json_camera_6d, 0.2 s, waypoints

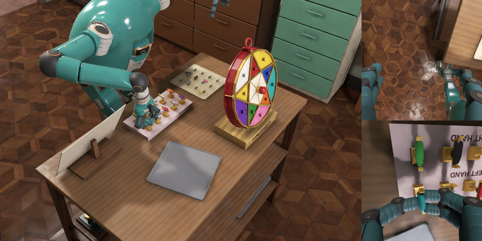R -129 13 1501, 9 63 77, 62 -64 45, 4, tips 0 -12 129, 12 9 130, -12 9 130. L 195 -565 1892, -1 73 68, -50 59 -64, 126, tips 0 75 145, 12 -74 147, -12 -74 147. Base. Camera 1090, 2 -73 -68
{"right": {"position": [-0.129, 0.013, 1.501], "rotation": [-0.782, -0.435, 0.447, 0.617, -0.644, 0.452], "gripper": 0.004, "thumb": [0.000, -0.012, 0.129], "index": [0.012, 0.009, 0.130], "middle": [-0.012, 0.009, 0.130]}, "left": {"position": [0.195, -0.565, 1.892], "rotation": [0.866, 0.347, -0.360, -0.500, 0.585, -0.638], "gripper": 0.126, "thumb": [0.000, 0.075, 0.145], "index": [0.012, -0.074, 0.147], "middle": [-0.012, -0.074, 0.147]}, "base": [0.000, 0.000, 0.000]}

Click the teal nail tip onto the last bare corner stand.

{"right": {"position": [-0.126, 0.014, 1.499], "rotation": [-0.782, -0.435, 0.447, 0.617, -0.644, 0.452], "gripper": 0.000, "thumb": [0.000, -0.008, 0.127], "index": [0.012, 0.006, 0.129], "middle": [-0.012, 0.006, 0.129]}, "left": {"position": [0.195, -0.565, 1.891], "rotation": [0.866, 0.347, -0.360, -0.500, 0.585, -0.638], "gripper": 0.126, "thumb": [0.000, 0.075, 0.145], "index": [0.012, -0.074, 0.147], "middle": [-0.012, -0.074, 0.147]}, "base": [0.000, 0.000, 0.000]}
